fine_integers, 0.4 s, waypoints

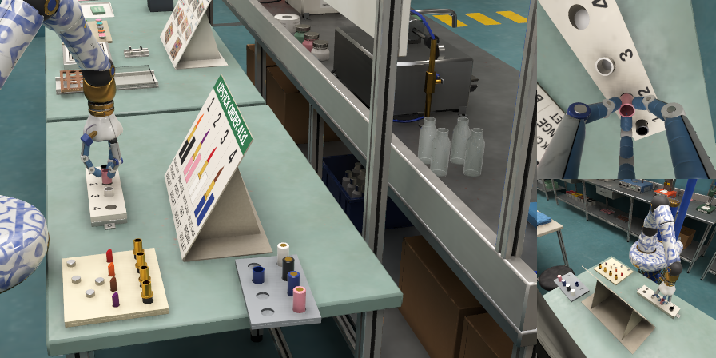R 366 350 60, -1 0 -100, -54 84 0, 19, tips 0 -17 146, 16 9 146, -15 9 146. Base. Camera 315 -1475 883, 22 88 -43, 97 -24 0
36565,35029,5998,8887,-30056,-1,1872,0,-1678,14578,1571,893,14580,-1496,854,14619,0,0,0

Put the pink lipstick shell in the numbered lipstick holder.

36565,35029,4998,8886,-30057,-3,426,0,-881,14226,438,227,14035,-382,221,14051,-12,7,0
